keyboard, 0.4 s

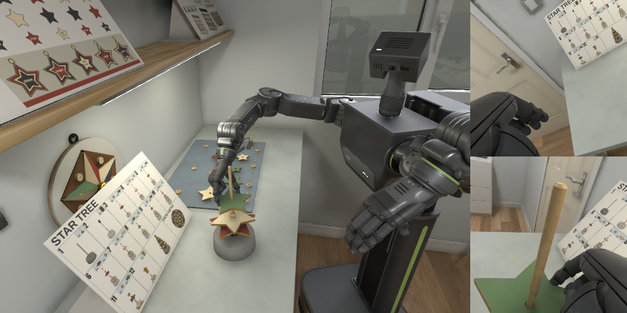R -44 518 667, 30 89 -34, -76 1 -66, 43, tips 13 2 105, 13 77 105, 6 38 52, -9 36 47, -18 35 43. L 223 359 345, 0 100 0, 99 0 15, 81, tips 13 10 103, 18 -89 104, 3 -90 105, -11 -90 102, -24 -88 86. Base. Camera 704, -2 49 87, 100 5 0

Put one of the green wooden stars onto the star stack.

R> a1 f27 x15
